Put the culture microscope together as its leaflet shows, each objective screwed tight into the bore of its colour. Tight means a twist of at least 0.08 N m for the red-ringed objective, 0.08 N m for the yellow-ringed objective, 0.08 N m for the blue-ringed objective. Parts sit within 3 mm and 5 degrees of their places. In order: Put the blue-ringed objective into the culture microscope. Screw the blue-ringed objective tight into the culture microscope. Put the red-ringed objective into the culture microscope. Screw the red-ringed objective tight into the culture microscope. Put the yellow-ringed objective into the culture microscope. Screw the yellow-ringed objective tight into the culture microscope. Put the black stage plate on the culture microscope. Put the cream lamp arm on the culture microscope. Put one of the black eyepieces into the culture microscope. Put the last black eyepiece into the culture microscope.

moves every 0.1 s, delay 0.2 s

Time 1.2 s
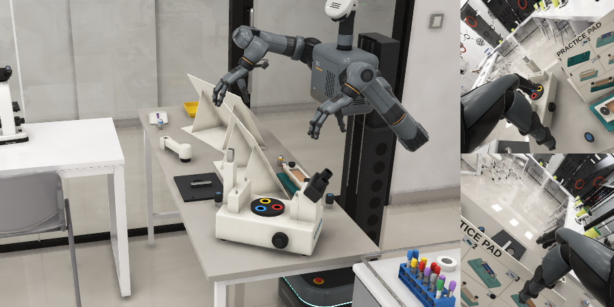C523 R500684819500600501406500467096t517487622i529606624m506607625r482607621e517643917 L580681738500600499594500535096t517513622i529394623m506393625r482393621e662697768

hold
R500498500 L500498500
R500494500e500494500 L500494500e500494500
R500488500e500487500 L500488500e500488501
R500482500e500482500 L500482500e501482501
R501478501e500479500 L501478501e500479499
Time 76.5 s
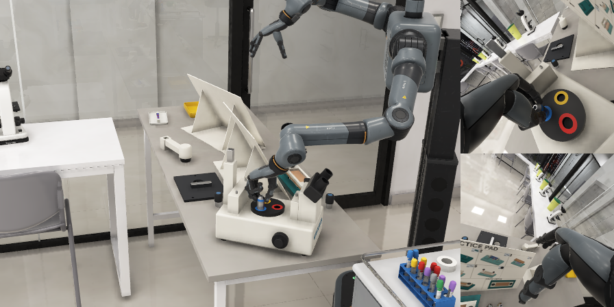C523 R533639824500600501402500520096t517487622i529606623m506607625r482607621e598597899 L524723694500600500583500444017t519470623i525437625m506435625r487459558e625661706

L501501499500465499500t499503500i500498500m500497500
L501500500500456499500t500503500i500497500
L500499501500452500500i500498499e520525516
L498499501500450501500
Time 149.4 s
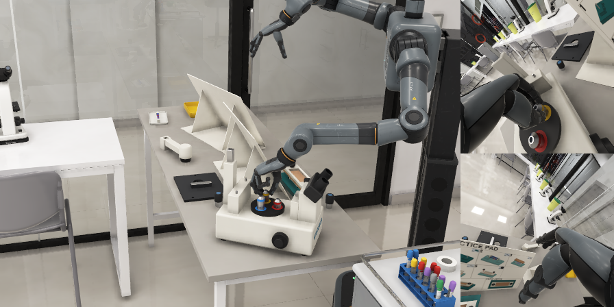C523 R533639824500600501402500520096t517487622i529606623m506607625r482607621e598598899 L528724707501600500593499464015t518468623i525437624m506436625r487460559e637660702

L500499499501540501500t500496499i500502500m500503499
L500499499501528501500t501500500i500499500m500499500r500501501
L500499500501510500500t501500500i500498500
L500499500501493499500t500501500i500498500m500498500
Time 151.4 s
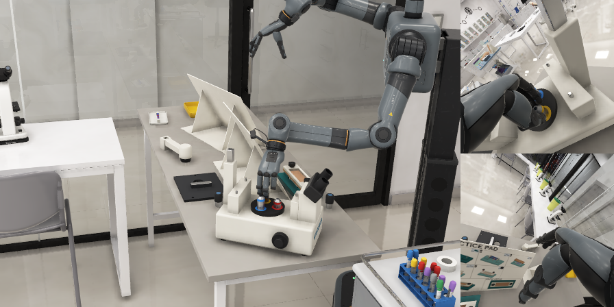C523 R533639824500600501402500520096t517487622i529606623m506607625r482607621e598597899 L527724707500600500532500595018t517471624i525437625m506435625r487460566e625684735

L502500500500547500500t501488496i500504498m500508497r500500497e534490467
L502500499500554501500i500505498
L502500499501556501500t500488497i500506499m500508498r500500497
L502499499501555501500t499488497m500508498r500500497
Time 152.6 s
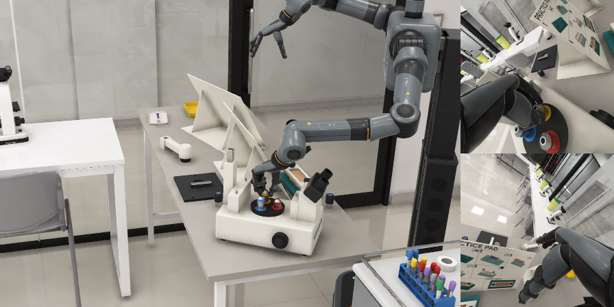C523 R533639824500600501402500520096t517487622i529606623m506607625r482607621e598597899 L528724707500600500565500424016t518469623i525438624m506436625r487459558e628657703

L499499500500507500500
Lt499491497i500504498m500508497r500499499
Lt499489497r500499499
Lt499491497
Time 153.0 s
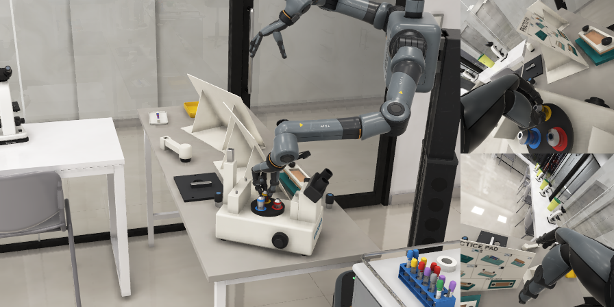C523 R533639824500600501402500520096t517487622i529606623m506607625r482607621e598597899 L528724707500600500558500419016t517469623i525438624m506436625r487458557e624657704

L500499499500501500500t500495499i500502500m500504499
L500499499500503500500t500499500i500500501m500501500r500501501
L500499499500500500500t500501500i500499500m500499500
L500500500500491499500t500501500i500499500m500498500
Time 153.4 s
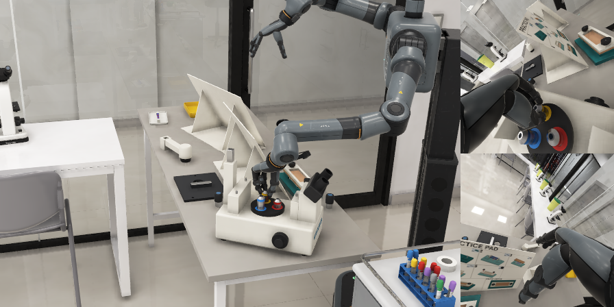C523 R533639824500600501402500520096t517487622i529606623m506607625r482607621e598597899 L528724707500600500556500417018t518470623i525437625m506436625r487458557e623657704

L500501500500478499500t500502500i500498500m500498500
L501501500500463499500t500502500i500497500m500497500e533506494
L501500501500454500500t499505500i501494500m500495500r500501503e538517502
L501499501500452500500t499504500i501494500m500496499r500501505e533524511
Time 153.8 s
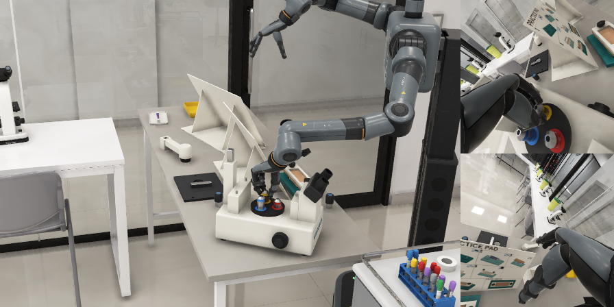C523 R533639824500600501402500520096t517487622i529606623m506607625r482607621e598597899 L528724707501600500584499446023t518473623i525434625m506433625r487458557e631658702

L500499501499452500500i500496500r500501505
L498500502499449500500i500499500r500500506e514535529
L498501502499446500500i500501500r500500505
L498501501499444500500
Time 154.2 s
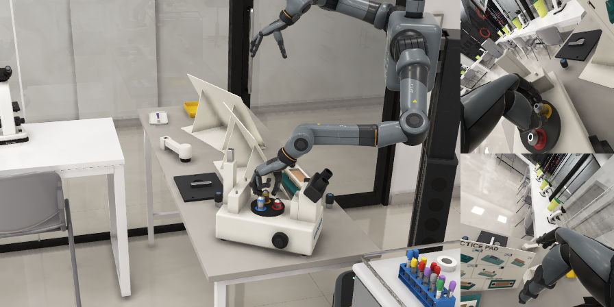C523 R534639824500600501402500520096t517487622i529606623m506607625r482607621e598597899 L528724707501600501600499507030t517476623i526429625m506430624r487459563e641670710

L498500501499443499500t500498500i500502500m500502500
L498500501499445499500t500495500i500505500m500505500
L498500501499448499500
L500501500499460498500t500496500i500505500m500504500
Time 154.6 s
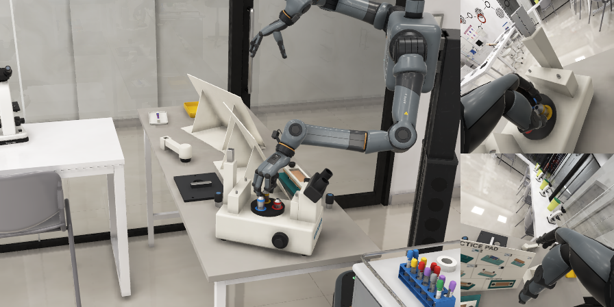C523 R533639825500600501402500520096t517487622i529606623m506607625r482607621e598597899 L527724707499600501555500584024t517473623i525433625m506433624r487459566e634683729

L500501501499475498500t500496500i500505500m500505500
L500501500499494499500t500499500
L501500500500511499500t500496499i500501499m500501499e509499490
L502500500500529500500t501490497i500503498m500503498r500500497
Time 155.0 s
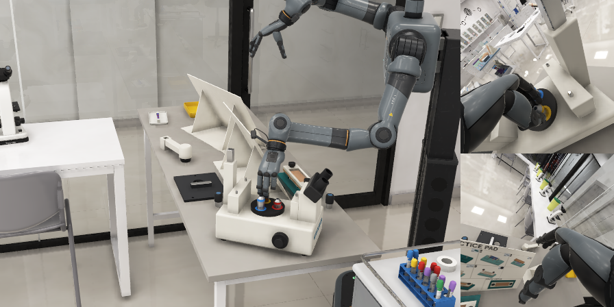C523 R533639824500600501402500520096t517487622i529606623m506607625r482607621e598597899 L527724707500600500531500595018t517472624i525438625m506436625r487459567e625684737

L502500500500544501500t501486496i500505498m500505497
L502500500500553501500r500500497
L502499499500556501500i500506499m500506498r500500497e529477457
L502499499500556501500r500500497
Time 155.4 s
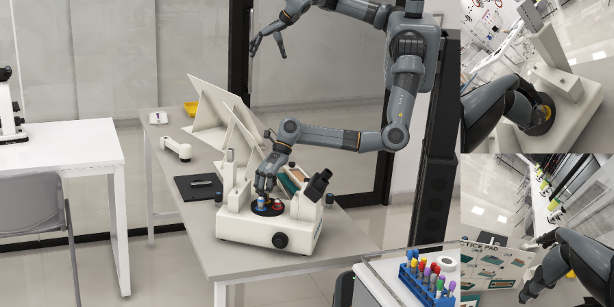C523 R533639825500600501402500520096t517487622i529606623m506607625r482607621e598598899 L528724708500600500576500565016t518469623i525437624m506436624r487459564e637682725

L502500499501555501500
L502500498501552501500r500500497
L502500498501549501500e485464471
L501500498501549500500
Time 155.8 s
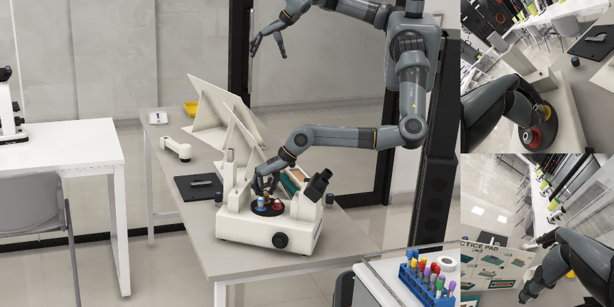C523 R533639824500600501402500520096t517487622i529606623m506607625r482607621e598597899 L528724707500600500600500490016t518469623i525437624m506436624r487459561e641667707

L500500498501549500500t499489497r500499498
L500499499501545501500t500493498i500504499m500504499
L500499499501534501500t500499500i500501500m500501500r500500501
L499499500501518501500t500501500i500499500m500499500
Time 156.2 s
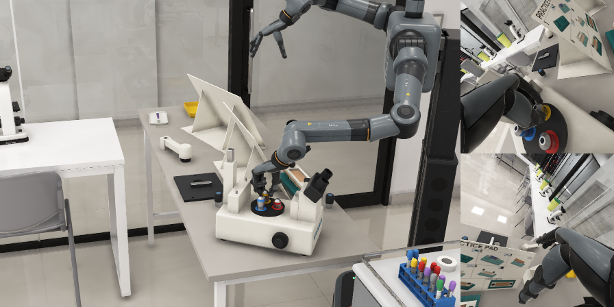C523 R533639824500600501402500520096t517487622i529606623m506607625r482607621e598597899 L528724707501600500570499429016t518469623i525437624m506436624r487458558e628658703

L500499500500500500500t500501500i500498500m500498500
L501499500500482499500t500502500i500498500m500497500
L501500500500466499500t500502500i500497500m500497500
L501501500500457499500t500504500i500496500m500496500e534506495
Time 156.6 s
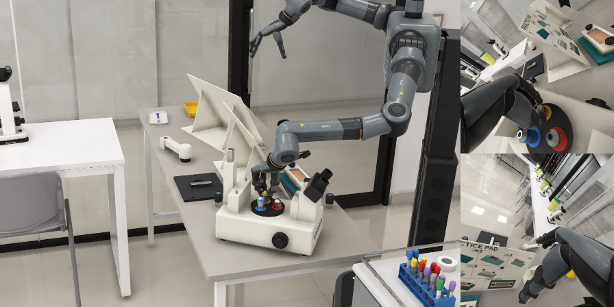C523 R533639824500600501402500520096t517487622i529606623m506607625r482607621e598597899 L528724707501600500568500426020t518471623i525435625m506434624r487459560e627658703

L500500501500455500500t500503500
L499499502500454500500m500499500e525521511
L498499502499452500500i500499500r500500501
L498500501499449500500t499501500r500501504
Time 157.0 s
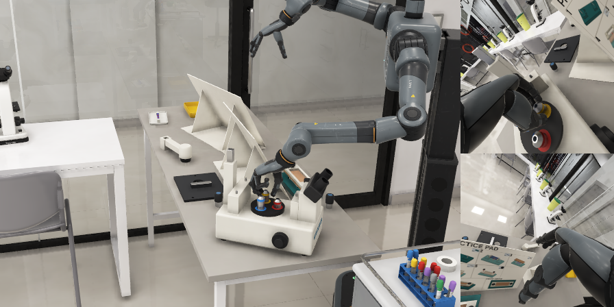C523 R533639824500600501402500520096t517487622i529606623m506607625r482607621e598597899 L528724707501600501600499491027t518474623i526431625m506431624r487459560e640663704

L498500501499446500500t499502500m500499500r500501505
L498500501499444500500m500499500r500500505
L498500501499444499500t499496500i499505500m500505500r500500504
L499501501499446498500t500496500m500505500
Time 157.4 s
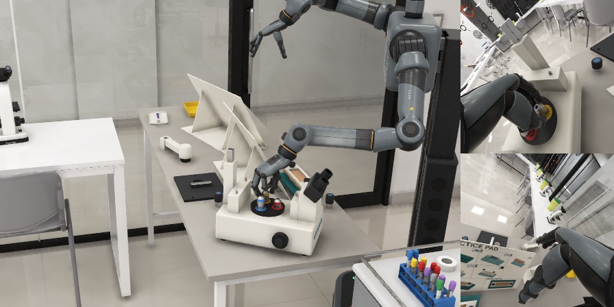C523 R533639824500600501402500520096t517487622i529606623m506607625r482607621e598597899 L528724707499600501576499565029t517476623i526430625m506430624r487460565e639678719

L499501500499454498500i499506500m500504500
L499501501499468499500t500497500i500505500m500504500
L500501501499486499500t500497500
L501500500499504499500t500497500m500499500
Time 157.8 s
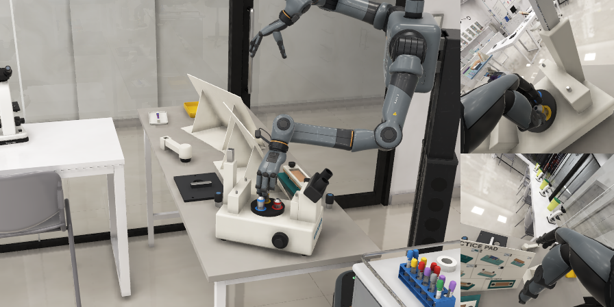C523 R533639824500600501402500520096t517487622i529606623m506607625r482607621e598597899 L527724707499600501527500596019t517472623i525437625m506435625r487460567e626683734

L502500500500523500500t500498499i500502499m500502499
L502500500500539500500t501493498i500505498m500504498r500500498e531493471
L502500500500550500500t501489497i499507498m500507498r500500497
L503500500500555501500t501487497i499507498m500507498
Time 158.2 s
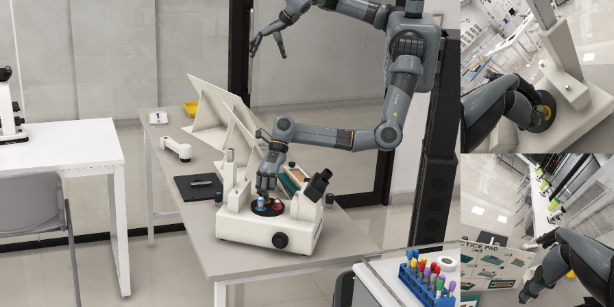C523 R533639825500600501402500520096t517487622i529606623m506607625r482607621e598597899 L527724707501600500563500578017t518471623i525438624m506436624r487460566e632682728

L503499499501556501500r500500497
L503499499501556501500t500488497i499508498r500500497
L502500499501553501500m500507497
L502500499501549501500r500500497
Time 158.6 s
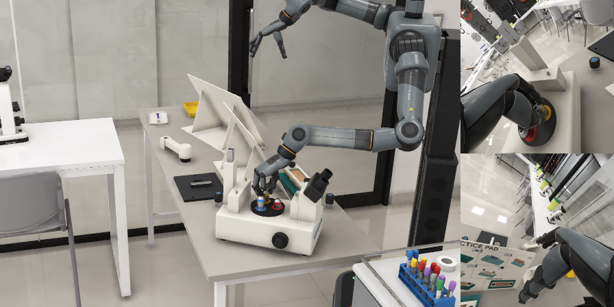C523 R533639824500600501402500520096t517487622i529606623m506607625r482607621e598597899 L528724708501600500600499507015t518469623i525438625m506436625r487460562e641671711

L502500498501547501500
L502500498500547501500
L501500498500546501500t500489497r500499497
L500499499501538501500
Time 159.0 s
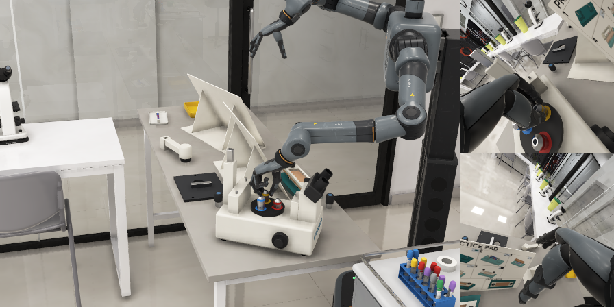C523 R533639825500600501402500520096t517487622i529606623m506607625r482607621e598597899 L528724707500600499581499441015t517469623i525438625m506436624r487460560e634657701

L500499499501525500500
L500499499501513500500
Lt500490497i500507498m500506498r500498499
hold
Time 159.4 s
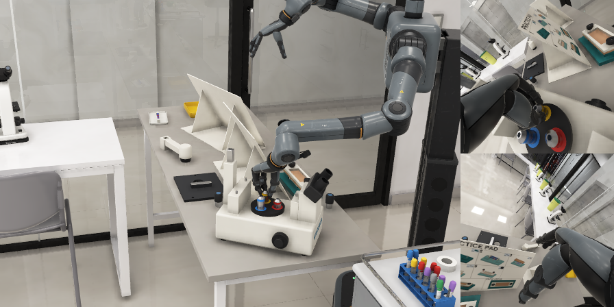C523 R533639824500600501402500520096t517487622i529606623m506607625r482607621e598597899 L528724707500600500558500419015t517469623i525439625m506436624r487459557e624656703

hold
L500499499500502500500t500491498i500506498
L500499499500503500500t500496499i500503499m500503499
L500499500500495500500t500501500i500499500m500499500
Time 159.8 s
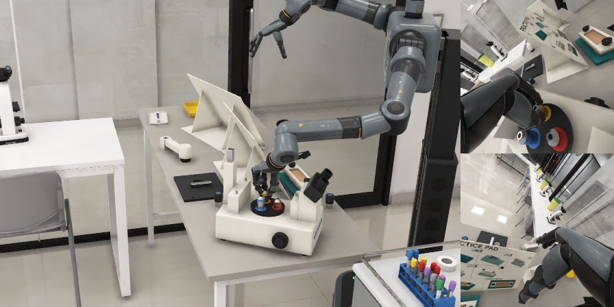C523 R533639824500600501402500520096t517487622i529606623m506607625r482607621e598597899 L528724707500600501557500418016t517469623i525438625m506436625r486457556e623656703

L500500500500484500500t500501500
L501500499499469499500t500501500i500498500m500498500
L501501500499457499500t500502500i500498500m500498500e536510497
L500500500500453500500t500504500i500497500m500496500e535520506
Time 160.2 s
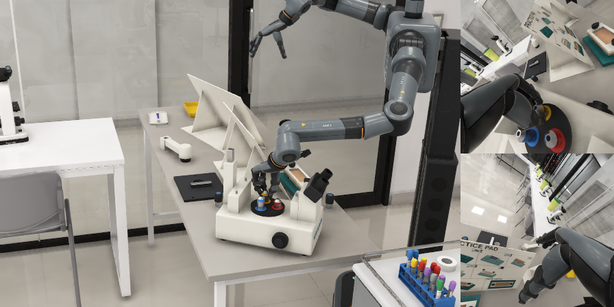C523 R533639824500600501402500520096t517487622i529606623m506607625r482607621e598597899 L528724707501600500575499434019t517471623i525436625m506434625r486457556e629656701

L500500500500454501500t500505500i501493499m500495499r500502504
L499500501500453500500i501493499r500501505e519531522
L498501502500450500500m500499500r500501505
L498500501499447500500i500499500r500501506
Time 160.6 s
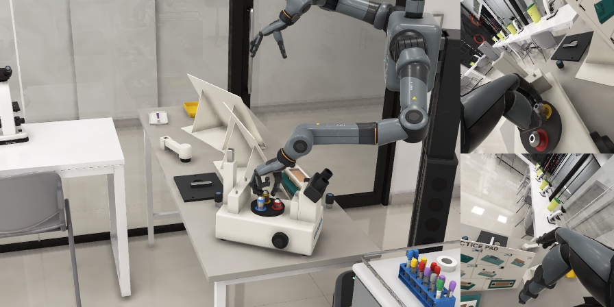C523 R533639824500600501402500520096t517487622i529606623m506607625r482607621e598597899 L528724707501600501600499506030t517476623i526429624m506429624r487458560e641666706

L498500501499444499500i500502500r500501505
L498500502499444499500t500495500i500504500m500504500r500501505
L498500502499446498500t500496500i500504500m500505500
L499501500499452498500t500496500i500504500m500505500
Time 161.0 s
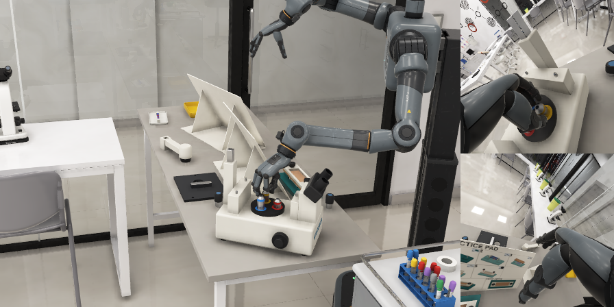C523 R533639824500600501402500520096t517487622i529606623m506607625r482607621e598597899 L528724707499600501564500577026t517474623i526430624m506432625r487460566e636681724

L500501500499466499500t500497500i500504500m500504500e472503521
L500501501499482499500t500497500i500504500
L501501501499501499500t500499500i500501500m500501499
L501500501500519499500t501491498i500503499m500505498r500500498
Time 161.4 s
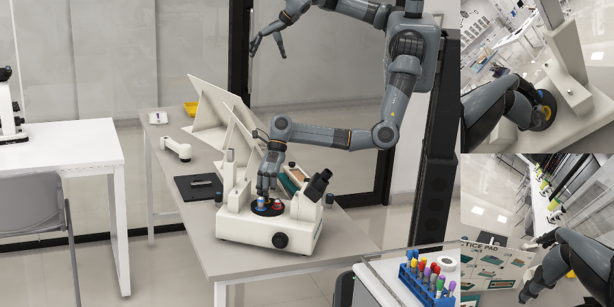C523 R533639824500600501402500520096t517487622i529606623m506607625r482607621e598597899 L527724707499600500527500596020t517472623i525434624m506436625r487460567e625683734

L502500500500536500500t501485495i500506498m500508497r500500497
L502500499500548501500
L502499499500554501500t501485495m500508497r500500497e533481459
L502499499501556501500t501485495i500505498m500509496r500500497
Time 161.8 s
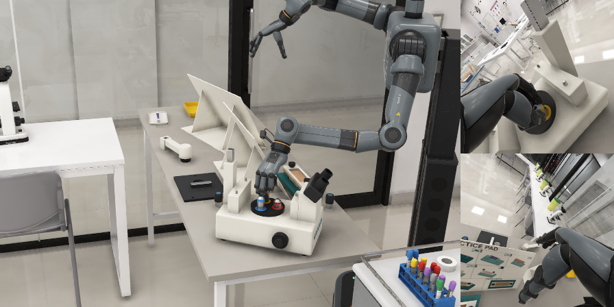C523 R533639825500600501402500520096t517487622i529606623m506607625r482607621e598597899 L528724708500600500568500574016t518469623i525437624m506437624r487460565e635682726

L502499499501555501500t500484495i500506498r500500497
L501499499501554501500t500484495i499507498m500510496r500500497
L501499499501550501500r500500497
L502500499501547501500
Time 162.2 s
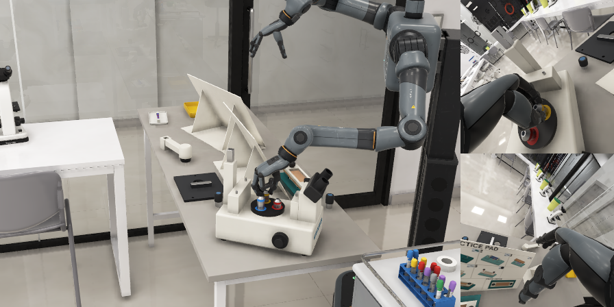C523 R533639824500600501402500520096t517487622i529606623m506607625r482607621e598598899 L528724707501600500600499492015t518468623i525437623m506437624r487460561e641668707

L501500498500546500500r500499497e474478490
L500499498500547500500
L500499499501542501500t500492498i500503499m500505498r500500499
L500499500502531501500t500501500i500501500m500501500r500501502
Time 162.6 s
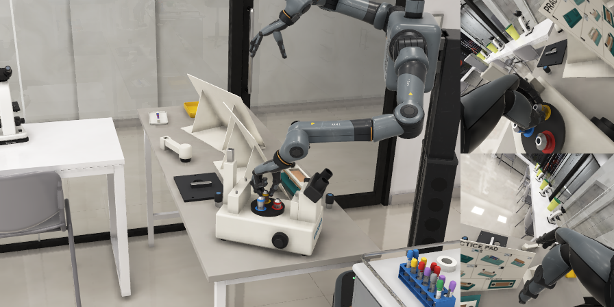C523 R533639825500600501402500520096t517487622i529606623m506607625r482607621e598597899 L528724707501600499578499437015t518468623i525437624m506436624r487459558e631657702

Li500499500m500499500r500501502
L500499500500496499500t500501500i500498500m500498500
L501499500500478499500t500501500i500497500m500497500
L501500500500462499500t500502500i500497500m500497500e533504493
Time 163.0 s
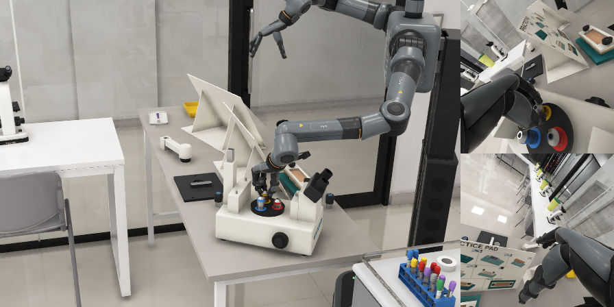C523 R533639824500600501402500520096t517487622i529606623m506607625r482607621e598597899 L528724707501600500562500421018t518470623i525436624m506435624r487460559e625657703

L501500501500454499500t500503500i500497500e536515501
L500499501500452500500t500502500e532523510
L499499501499452501500
L498500502499450500500
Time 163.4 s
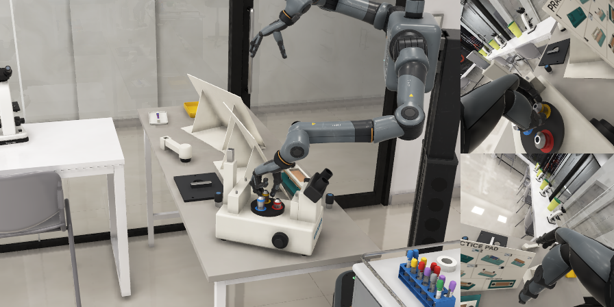C523 R533639824500600501402500520096t517487622i529606623m506607625r482607621e598597899 L529724707502600501596499472024t518473623i525432624m506432624r487460559e638662703

L498500502499447500500t500501500m500499500r500500501
L497500501499444500500t499502500m500498500r500500504
L498500501499443500500t499499501i500500501m500502500r500500507
L498500501499445499500t499497501i500502501m500505500
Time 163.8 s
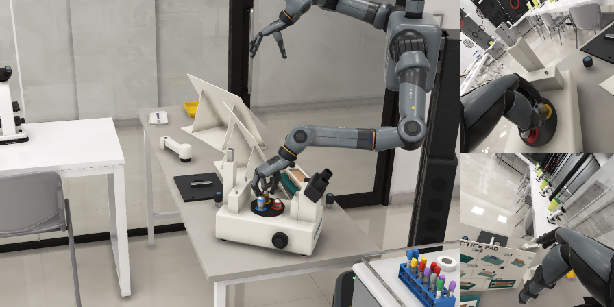C523 R533639824500600501402500520096t517487622i529606623m506607625r482607621e598597899 L528724707500600501588499547025t518474623i525432624m506431624r487460560e640677718

L498500501499448498500m500505500r500500504
L499501500499460498500t500496500i500505500m500503500
L499500501499475499500t500497499i500501500m500501500
L500500500499494499500t501491498i500503499m500503499r500500498
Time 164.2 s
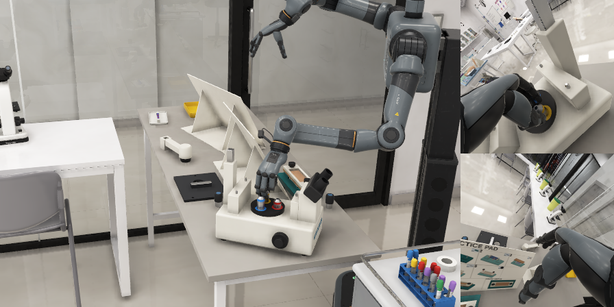C523 R533639825500600501402500520096t517487622i529606623m506607625r482607621e598597899 L527724707500600501535499594020t516472624i525434625m506435625r487460567e627684734

L501500500499511500500t502486495i500505498m500506497r500500497
L502500500500529500500t501489497i500504499
L502500499500544500500t501488496i500503499r500500497e533492468
L502499499500553501500t500487496i500504499m500508497r500500497
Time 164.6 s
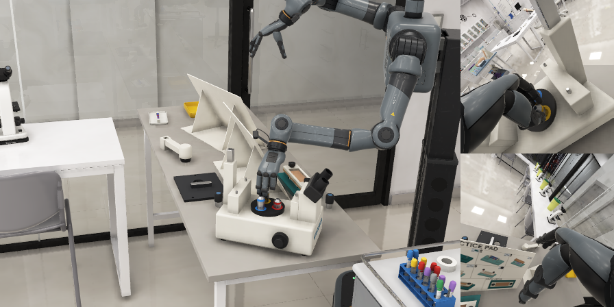C523 R533639825500600501402500520096t517487622i529606623m506607625r482607621e598597899 L528724708501600500554500584016t518469623i525437624m506435624r487460564e630683732

L502499498501556501500t500486495i500505498
L502499498501556501500t500485495i500506498m500509497r500500497
L502499498500555501500
L502499498501553501500t499484495m500510497r500500497
